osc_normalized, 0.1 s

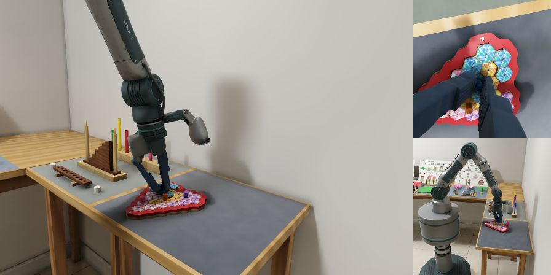R 509 -154 32, 14 -15 -98, 71 -67 20, 10. Camera -40 -505 307, 90 39 -21, 40 -91 5

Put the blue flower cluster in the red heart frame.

[-0.001, 0.000, -0.008, 0.004, -0.017, -0.001, 0.99]
